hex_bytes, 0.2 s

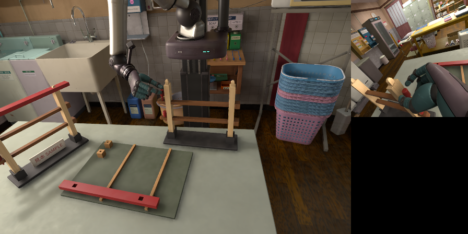R -91 360 728, 88 44 -16, -16 -4 -99, 9, tips 22 26 125, 21 66 126, 5 36 72, -10 40 67, -21 39 59. Base. Camera 590, -4 55 83, 100 8 0

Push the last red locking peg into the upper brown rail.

8537F87F67DA788865E7A800800800800800800800800800800800800800800800800800800
